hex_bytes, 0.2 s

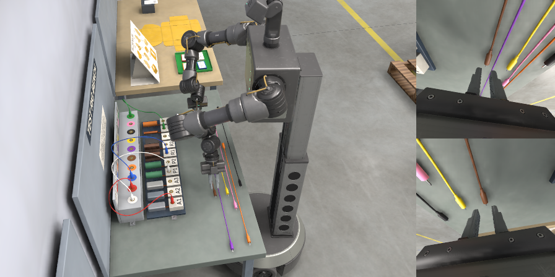R -89 1437 1794, -7 90 43, -99 1 -16, 26. L 5 1436 1214, 7 90 -43, 99 0 15, 18. Base. Camera 1494, -1 68 73, 100 2 0

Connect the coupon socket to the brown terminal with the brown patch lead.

84A7FE8C5800800800C3184C80C8B27F37FC7EAD5B800800800
